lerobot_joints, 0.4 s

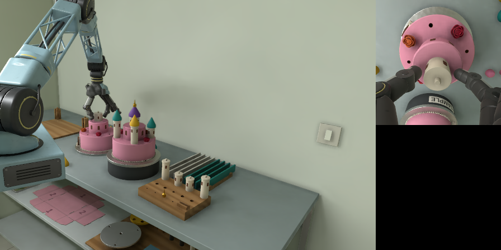R joints -45 48 14 82 -14 51 50, 528 627 190, 2 0 -100, 98 22 2, 56, tips 0 -41 175, 30 111 167, 0 38 178, -30 112 168. Torso joints 654. Base. Camera -15 -955 658, 56 78 -29, 82 -57 6
{"j1.pos": -44.9, "j2.pos": 47.8, "j3.pos": 13.8, "j4.pos": 82.0, "j5.pos": -14.1, "j6.pos": 51.4, "j7.pos": 50.5, "grip.pos": 37, "thumb_x.pos": 0.0, "thumb_y.pos": -41.1, "thumb_z.pos": 175.3, "index_x.pos": 30.3, "index_y.pos": 111.4, "index_z.pos": 167.3, "middle_x.pos": 0.0, "middle_y.pos": 38.1, "middle_z.pos": 177.6, "ring_x.pos": -30.3, "ring_y.pos": 111.8, "ring_z.pos": 167.7, "t1.pos": 654.3, "forward.pos": 0.0, "left.pos": 0.0, "turn_left.pos": 0.0}

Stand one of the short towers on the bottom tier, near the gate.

{"j1.pos": -44.8, "j2.pos": 47.0, "j3.pos": 13.9, "j4.pos": 82.0, "j5.pos": -13.9, "j6.pos": 52.2, "j7.pos": 50.3, "grip.pos": 37, "thumb_x.pos": 0.0, "thumb_y.pos": -40.7, "thumb_z.pos": 176.2, "index_x.pos": 30.3, "index_y.pos": 123.9, "index_z.pos": 157.4, "middle_x.pos": 0.0, "middle_y.pos": 39.3, "middle_z.pos": 177.5, "ring_x.pos": -30.3, "ring_y.pos": 125.0, "ring_z.pos": 156.2, "t1.pos": 654.4, "forward.pos": 0.0, "left.pos": 0.0, "turn_left.pos": 0.0}
